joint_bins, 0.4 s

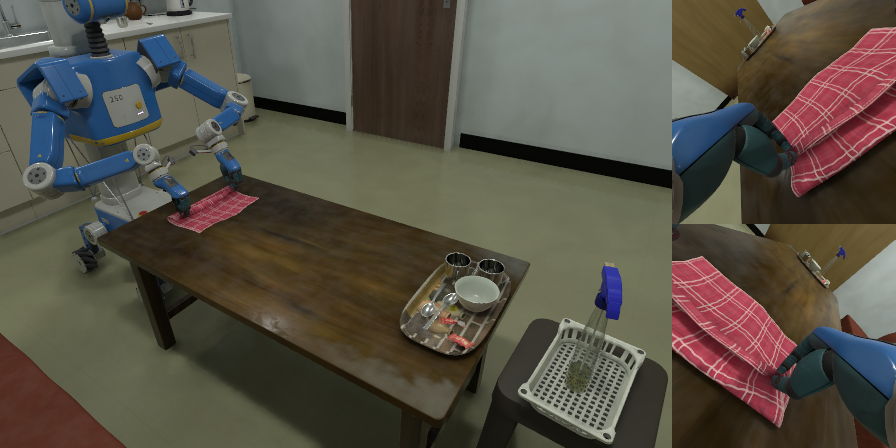R joints 27 42 -37 111 22 -79 53, 561 -171 25, -1 0 -100, 100 -4 -1, 0, tips 15 39 123, 16 55 124, 7 45 63. L joints 46 37 -58 104 24 -78 67, 574 58 25, 0 0 -100, -100 4 0, 0, tips 16 -39 122, 17 -54 123, 7 -45 63. Torso joints 302. Base. Camera 1740 -977 768, -48 70 -52, 84 55 -4

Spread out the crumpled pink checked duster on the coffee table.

128 128 128 128 128 128 128 22 128 119 130 127 137 130 128 127 135 128 128 128 128 128 128 128 20 128 134 130 127 121 130 128 129 132 128 128 128 128
